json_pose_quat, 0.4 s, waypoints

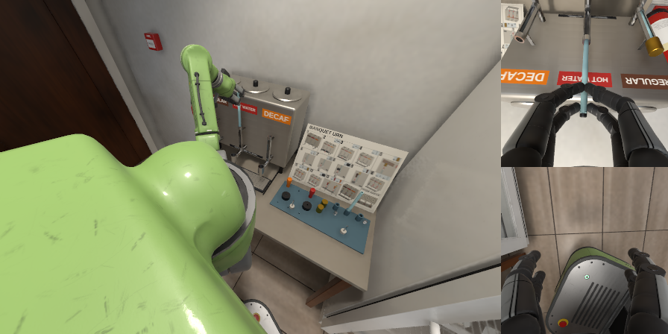R 224 -234 436, -3 -15 -99, -89 -45 9, 126, tips 18 -74 147, 18 74 147, -18 74 147, -18 -74 147. L 400 713 1172, 64 31 -70, -46 89 -2, 0, tips 18 6 146, 18 -7 146, -18 -13 147, -18 11 147. Base. Head 58 46. Camera 74 71 1502, 37 59 -72, 85 -53 0
{"right": {"position": [0.224, -0.234, 0.436], "rotation": [0.071, 0.851, -0.520, 0.027], "gripper": 0.126, "thumb": [0.018, -0.074, 0.147], "index": [0.018, 0.074, 0.147], "middle": [-0.018, 0.074, 0.147], "ring": [-0.018, -0.074, 0.147]}, "left": {"position": [0.400, 0.713, 1.172], "rotation": [0.376, -0.222, 0.896, 0.083], "gripper": 0.000, "thumb": [0.018, 0.006, 0.146], "index": [0.018, -0.007, 0.146], "middle": [-0.018, -0.013, 0.147], "ring": [-0.018, 0.011, 0.147]}, "base": [0.000, 0.000, 0.000], "head": [1.017, 0.797]}

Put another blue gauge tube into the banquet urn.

{"right": {"rotation": [0.070, 0.851, -0.520, 0.027]}, "left": {"position": [0.398, 0.711, 1.088], "rotation": [0.391, -0.220, 0.889, 0.088], "thumb": [0.018, 0.003, 0.144], "index": [0.018, -0.003, 0.144], "middle": [-0.018, -0.006, 0.144], "ring": [-0.018, 0.004, 0.144]}}
